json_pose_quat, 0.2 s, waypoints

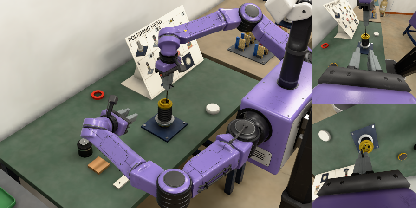R 488 59 210, 0 0 -100, 15 99 0, 3. L 470 303 229, 11 -92 -38, -99 -6 -16, 25. Base. Camera -301 1155 1215, 47 -61 -63, -79 -62 1
{"right": {"position": [0.488, 0.059, 0.210], "rotation": [0.002, 0.074, 0.997, 0.000], "gripper": 0.003}, "left": {"position": [0.470, 0.303, 0.229], "rotation": [0.331, 0.572, -0.602, 0.448], "gripper": 0.025}, "base": [0.000, 0.000, 0.000]}

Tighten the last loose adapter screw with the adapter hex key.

{"right": {"position": [0.488, 0.059, 0.207], "rotation": [0.002, 0.134, 0.991, -0.001], "gripper": 0.000}}
